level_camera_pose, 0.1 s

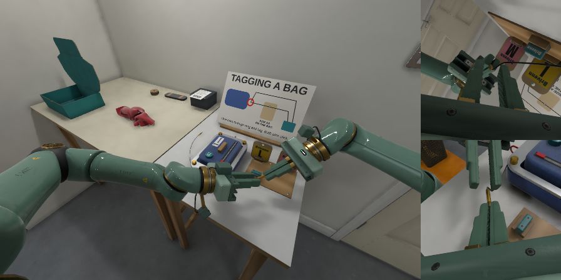R 167 366 287, -81 57 -16, -29 -14 95, 1. L 117 364 270, 95 25 20, -28 33 90, 20. Base. Head 23 39. Camera 447, 0 63 77, 100 0 0
R542591322419557484471486595001 L529591318595525520472533590020 B500500500 E500500

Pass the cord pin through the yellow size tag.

R542591322419557484471486595000 L531591318594526521472533590020
